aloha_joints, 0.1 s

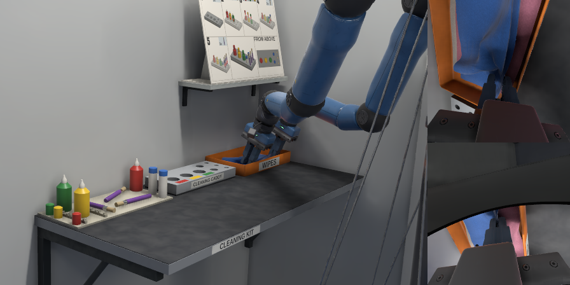R joints 15 15 84 6 -78 73, 596 -332 37, 37 1 -93, -93 -3 -37, 3. L joints -42 36 51 -16 -71 -43, 580 -153 37, 37 1 -93, -93 -4 -37, 15. Torso joints 687. Base. Camera -567 1476 517, 61 -77 -21, -78 -63 5
[-0.728, 0.631, 0.881, -0.279, -1.241, -0.748, 0.16, 0.268, 0.262, 1.469, 0.112, -1.366, 1.270, 0.03, 0.687, 0.000, 0.000, 0.000]

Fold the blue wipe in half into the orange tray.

[-0.728, 0.631, 0.881, -0.279, -1.241, -0.748, 0.16, 0.268, 0.263, 1.468, 0.112, -1.366, 1.270, 0.15, 0.687, 0.000, 0.000, 0.000]
